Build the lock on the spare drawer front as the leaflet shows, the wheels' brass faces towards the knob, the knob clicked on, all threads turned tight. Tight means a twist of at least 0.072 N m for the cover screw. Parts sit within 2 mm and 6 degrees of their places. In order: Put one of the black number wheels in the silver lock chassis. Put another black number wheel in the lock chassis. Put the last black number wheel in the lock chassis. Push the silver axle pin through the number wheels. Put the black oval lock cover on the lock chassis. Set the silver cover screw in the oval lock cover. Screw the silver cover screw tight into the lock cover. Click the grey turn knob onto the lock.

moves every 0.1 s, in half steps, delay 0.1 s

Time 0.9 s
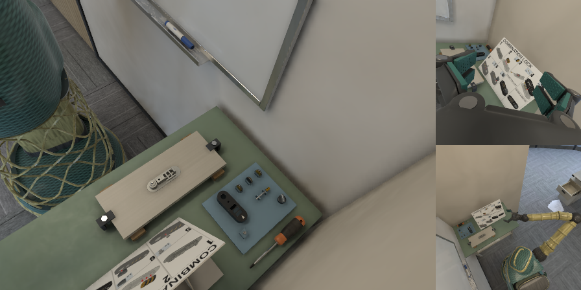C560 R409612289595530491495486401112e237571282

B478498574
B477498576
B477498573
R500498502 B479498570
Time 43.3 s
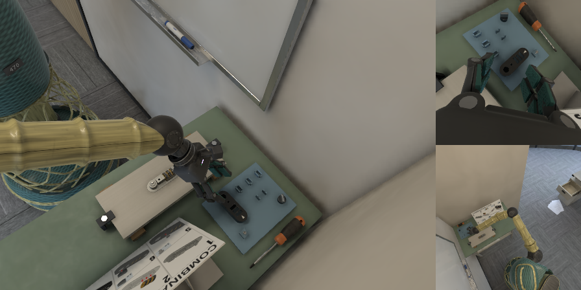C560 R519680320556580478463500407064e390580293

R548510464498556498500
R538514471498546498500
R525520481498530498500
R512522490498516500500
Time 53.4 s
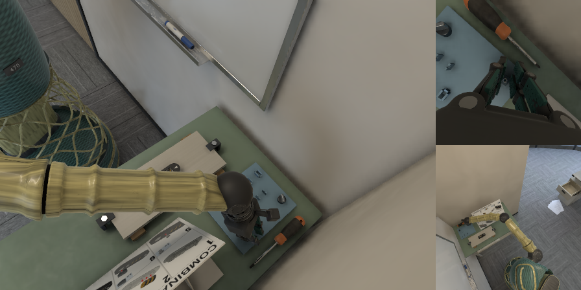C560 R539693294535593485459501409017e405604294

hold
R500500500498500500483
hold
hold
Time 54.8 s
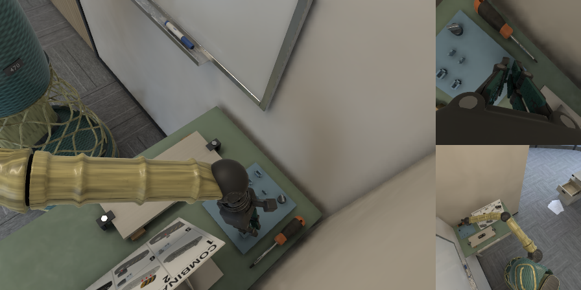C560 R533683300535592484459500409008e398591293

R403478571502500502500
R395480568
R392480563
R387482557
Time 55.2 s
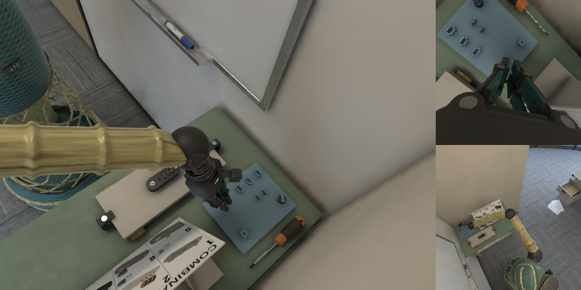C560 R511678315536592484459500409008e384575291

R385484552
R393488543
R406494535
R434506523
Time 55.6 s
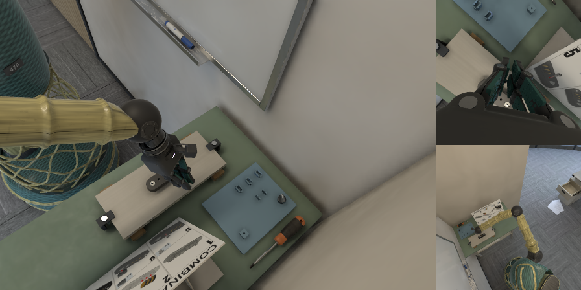C560 R487675325536592484459500409008e370563289

R464516513
R485520506
R496514501
hold
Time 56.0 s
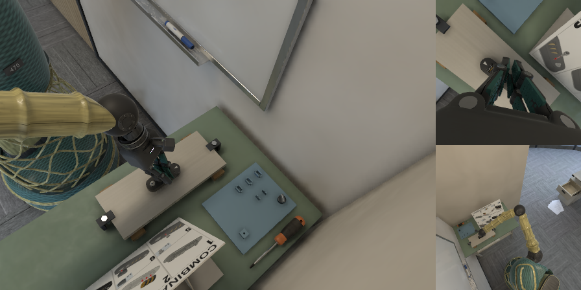C560 R479678327535593484459500409008e368563289

R500502500
hold
hold
hold
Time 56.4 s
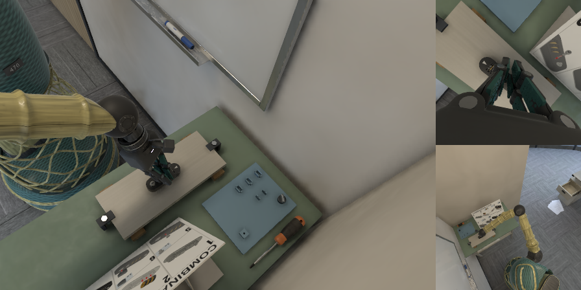C560 R479679327535593484459500409008e368563289

R500504502500500502500
R500510502
R500512500500502502500
R500510500
R500506500
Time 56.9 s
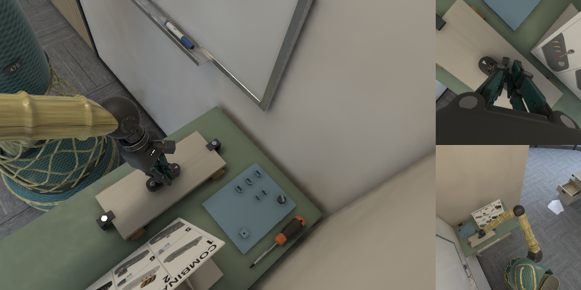C560 R479681327533593484458499409008e370564289

R500504500
hold
R502500500
R502500500
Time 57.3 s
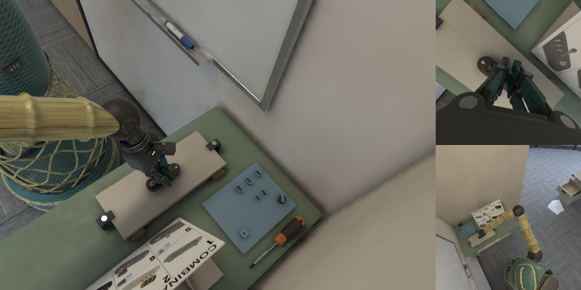C560 R479682327533593484458499409008e370564289

R500500502
hold
R500500502
R500506500
R500510500
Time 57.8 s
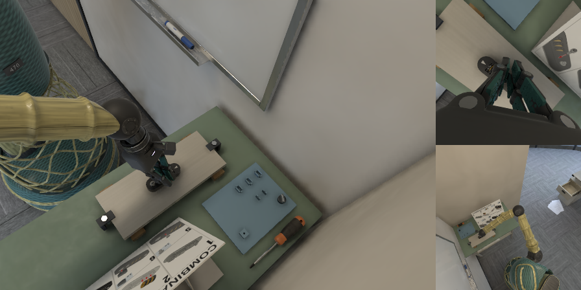C560 R479682327533593484458499409008e371564289

R500510500
R500500500
hold
hold
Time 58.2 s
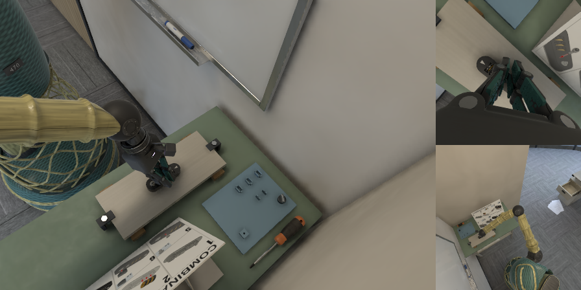C560 R479683327533593484458499409008e371564289

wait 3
R500500502500500500510
R500500502500500500506
hold
hold
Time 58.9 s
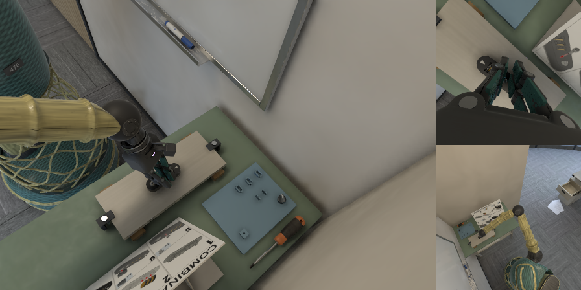C560 R479683327533593484458499409014e371564289

hold
R502498502500486498500
R501494504500466498500
R499496504500448498500
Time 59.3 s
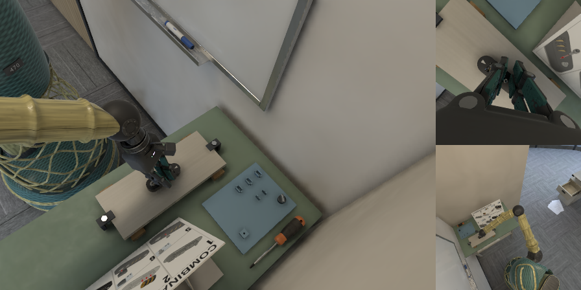C560 R479683328535593487466500406014e369566286

R501500508500434500500
R501502510500428500500
R499500510500426500500
R497500510500426500500
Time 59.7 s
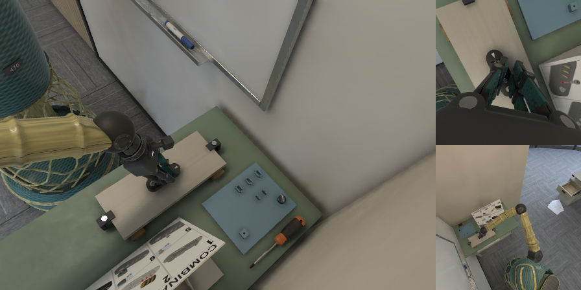C560 R479682330537593505515499401014e363579273

R497500510500426500500
R497502510502426500500
R495500507502424500500
R491502507500422500500
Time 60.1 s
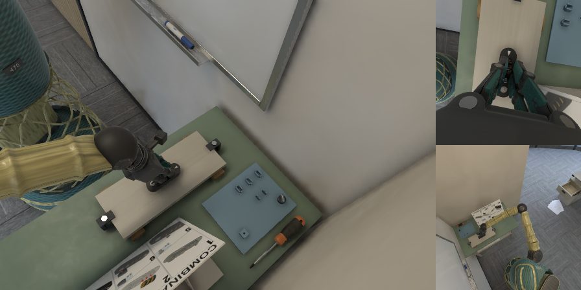C560 R478682332528593525566500425014e361595263

R491502509500420500500
R491502507500416500500
R489502505500410500500
R488504502500414500500
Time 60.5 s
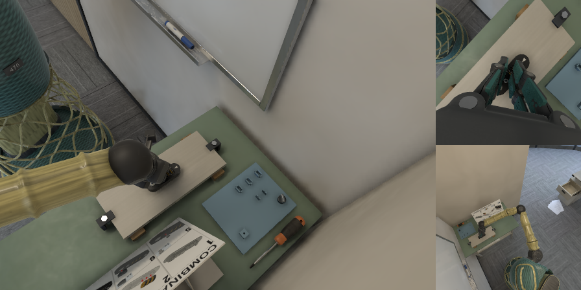C560 R476682333508593536598500479014e366608261

R490502503500428500500
R493500503500450500500
R498500502498476502500
hold
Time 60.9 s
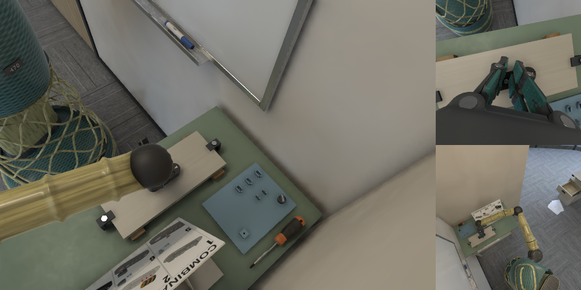C560 R474683333491593537597500526014e371612263

R500500502500500500500
R500500500
R502498500500508500486
R508496501500528500500
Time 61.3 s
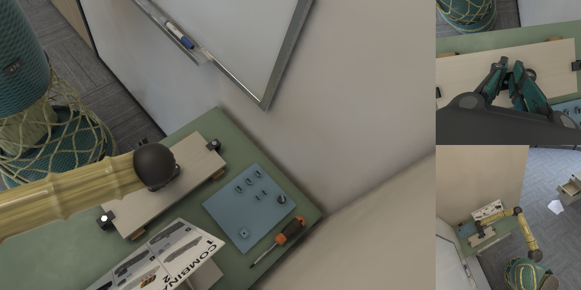C560 R474683333490593536597500526014e371612263

R510496499500552500500
R510496497500576500500
R513496496500588500500
R511496494500588500500
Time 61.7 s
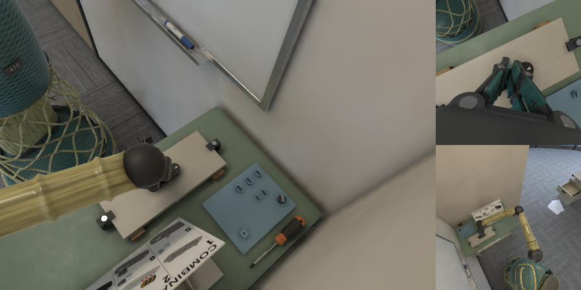C560 R476683333507592537598500481008e365607261

R511496492500586500500
R509496491500582502500
R507496491500578502500
R505496491500574500500
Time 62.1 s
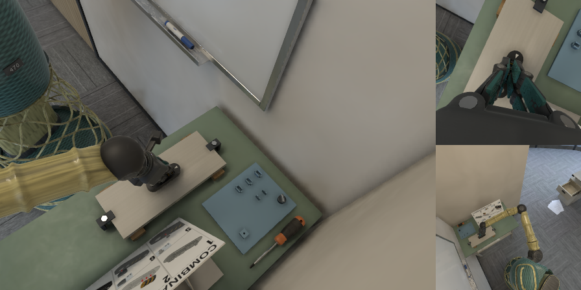C560 R479683332528592526567500426008e361593264

R503496490500574500500
R504496488500574502500e516412557
R501496490499574504500
R499496490500574502500
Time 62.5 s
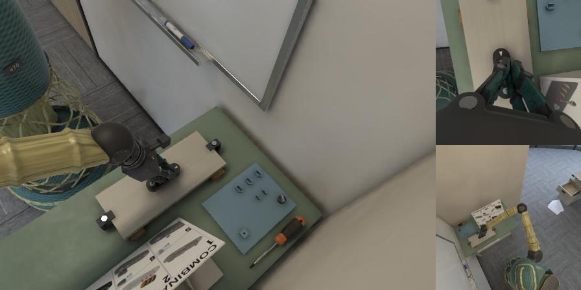C560 R480683330538592507517501401008e364575276

R497496490500574502500
R497496492500564502500
R497494495500546502510
R498494500500510500506
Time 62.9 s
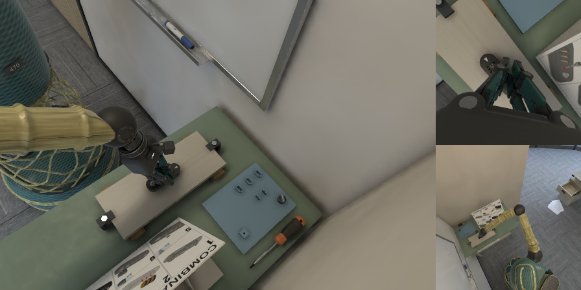C560 R479683327536593488467500406008e370564288

R499494504500474500500
R499500506500448500500
R501502508500432500500
R501500510500426500500
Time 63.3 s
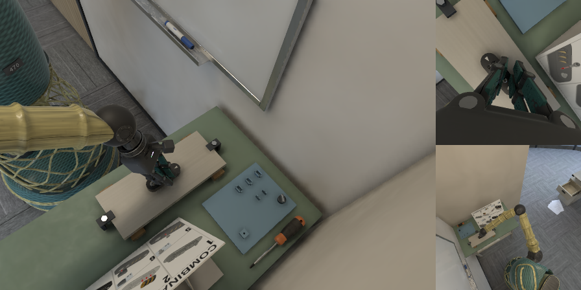C560 R479682328538593496490500401014e365571279

R501500510500426500500
R499500510500426500500
R497502510500426500500
R495500509500424500500
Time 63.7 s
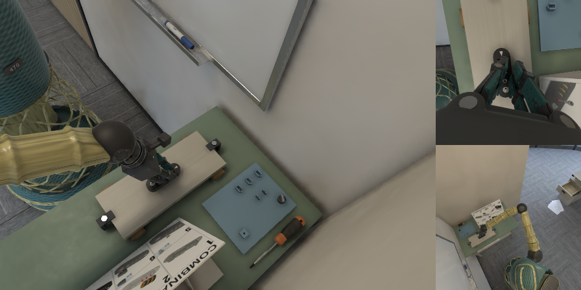C560 R479682331533593517545500411014e361588267

R495500509500424500500
R493502507500422498500
R491502507500418500500
R489502505500414500500
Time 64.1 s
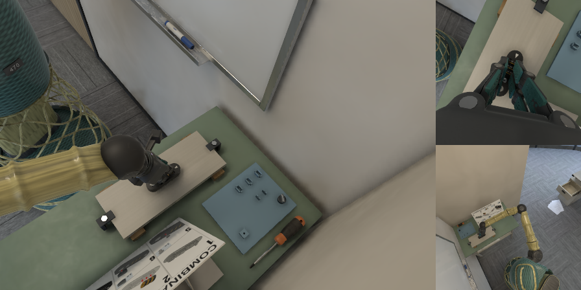C560 R477682332519593533587500452014e363603262

R489502505500410500500
R489502505500416500500
R492500503500432500500
R496500501500468500486
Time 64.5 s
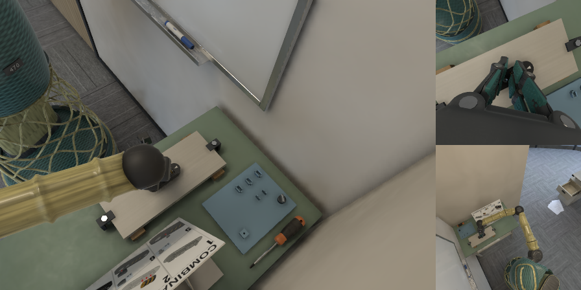C560 R475682333496592538599499513014e370611262

R502500502500514502500
R508500501500552502500
R510500499500578500500
R512500498500590500500
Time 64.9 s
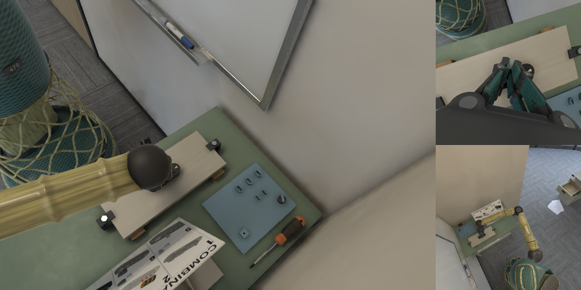C560 R476682333502592538600500495008e366608261

R513500496500588502500
R511500495500584502500
R509500493500580500500
R509500493500576500500
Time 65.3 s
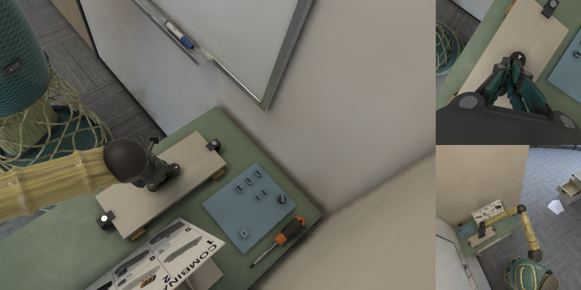C560 R478682332525592529576500435008e360595263

R507500491502574502500
R507500491502574502500e511416550
R505500491500574500500e519412561
R503500490500574500500
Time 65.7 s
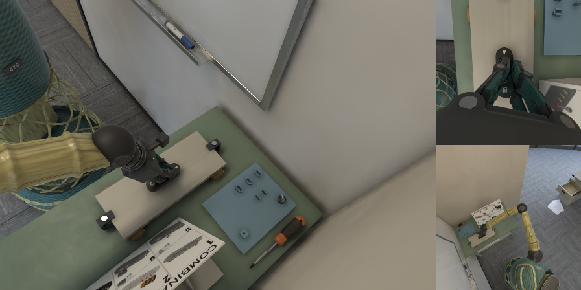C560 R479682330537592511528501404008e362578274

R501500490500574502500
R501500490500572502500
R499500492500560502500
R499498494500542500510
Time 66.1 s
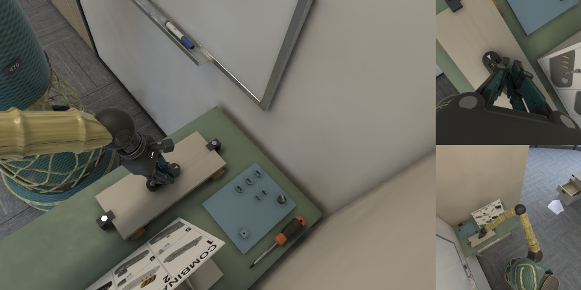C560 R479682328536593491474500404008e369564288

R500498498500504500506
R501500504500468500500
R501500508500444500500
R503498510500430500500
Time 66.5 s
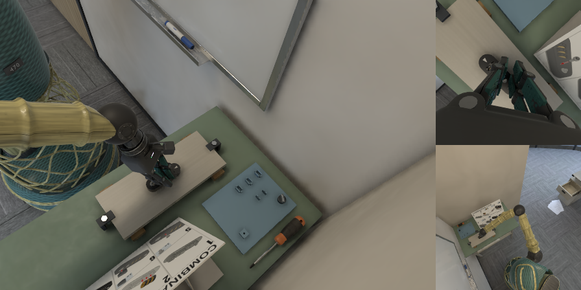C560 R479682328537593493479500402014e366568283

R501500510500426500500
R499500510500426498500
R499500510500426498500
R497500510500424500500
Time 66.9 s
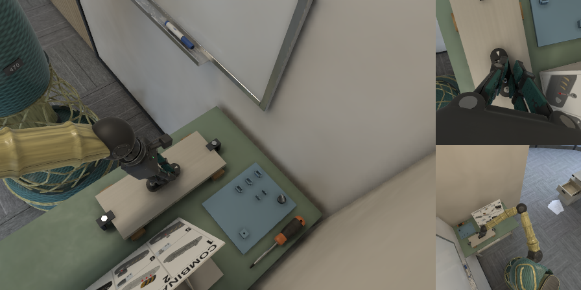C560 R479682330535593513535500406014e361584269

R495502509500424500500
R493502509500424500500
R493500507500422500500
R493500507500418500500
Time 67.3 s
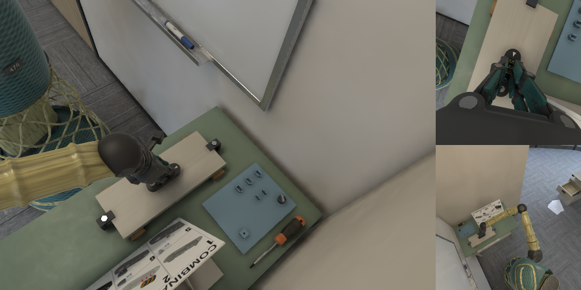C560 R478682332522593530581500441014e362600262

R489502506500414500500
R487502504500408500500
R490502503500418500500
R493502503500436500500
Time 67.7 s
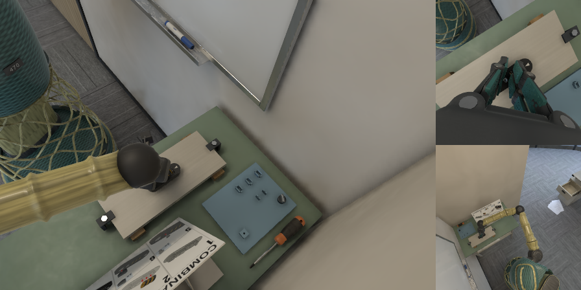C560 R475682333499593538600499503014e369610262

R496500501500462500500
R498500502500486502500
hold
hold
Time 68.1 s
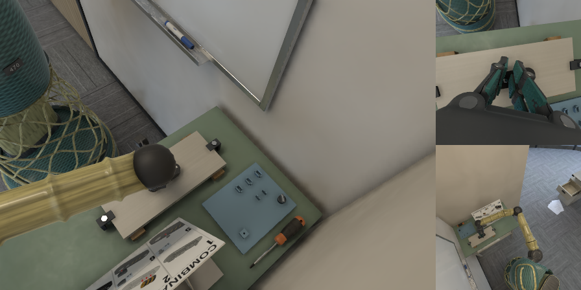C560 R475682333490592537596500527014e372612263

hold
R504498501498522500486
R508498501498548500500
R508498499500570498500
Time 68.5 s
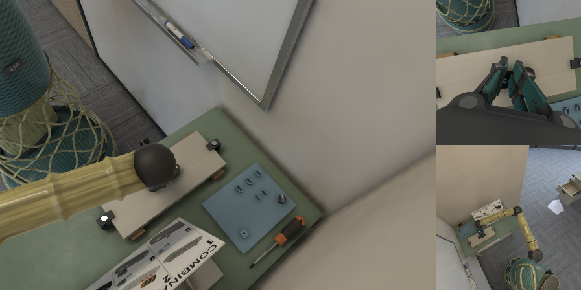C560 R475682333494593537599500515008e370610263

R512498498500584498500
R513498496500588500500
R511498494500586500500
R511498494500582500500
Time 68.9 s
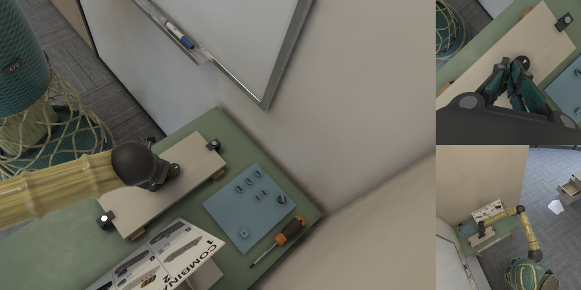C560 R477682333518593533589499454008e362601262

R509498491500578500500e490426527
R507498491500574500500e497420536
R507498491500574500500
R505498491500574502500
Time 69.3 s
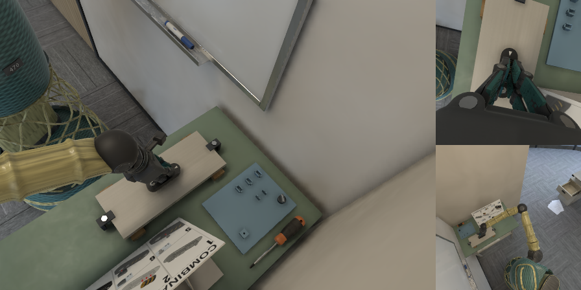C560 R479683331534592518548500412008e361584269

R503498490500572502500
R501498490500572500500
R501498490500574500500
R499498490500568500500
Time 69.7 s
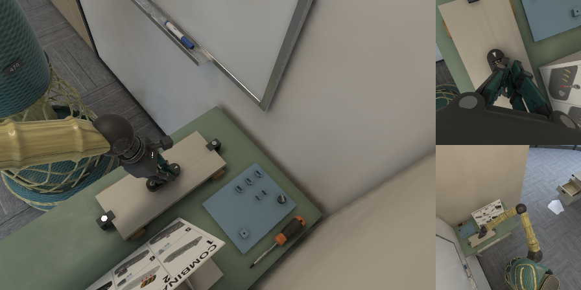C560 R479683329538592497493500400008e367568284

R499498492500554500510
R501496496500524500506
R500498502500486500500
R499500506500454502500
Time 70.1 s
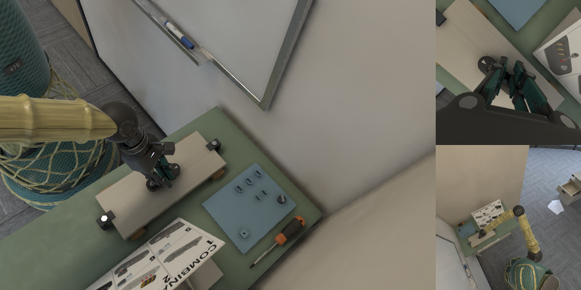C560 R480682327536592487466500406015e369564288

R501500508500434502500
R503500510500426500500
R501500510500426500500
R499500510500426500500
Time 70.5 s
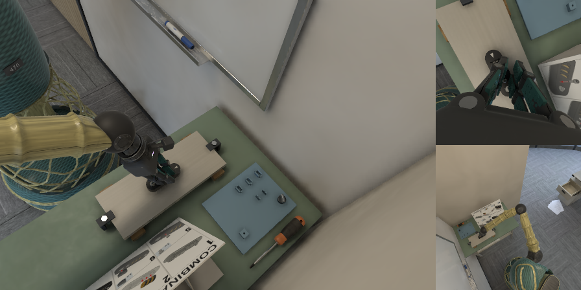C560 R480682329537593505514499401014e363577275

R497500510500426500500
R495500509500426500500
R495500509502424500500
R493502509502422500500
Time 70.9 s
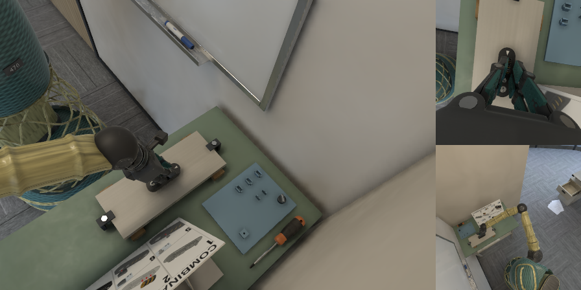C560 R479682332528593524566499425014e361594264

R491502507500420500500
R491502507500414500500
R489502505500410500500
R489502505500414500500
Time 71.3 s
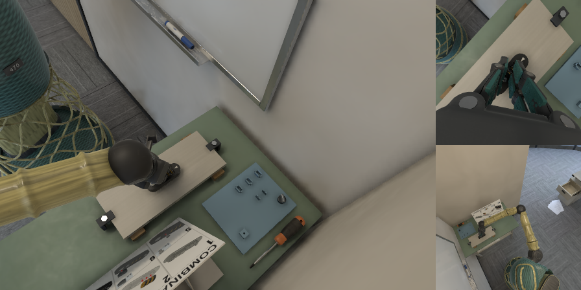C560 R477682333509593536598499479014e366607262

R490502503500428500500
R494500501498454502486
R502500502498500502500
R506500503500542500500
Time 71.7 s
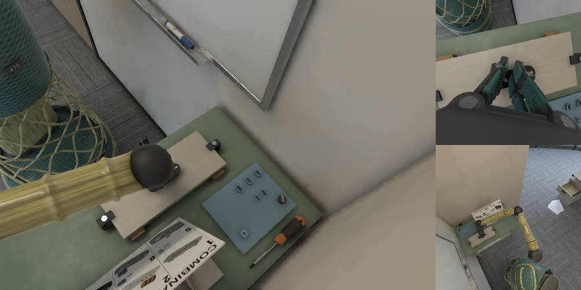C560 R475682332492593536598500521008e370610263

R510500501500572500500
R512500500500588500500
R512500498502590500500
R513500496502584500500
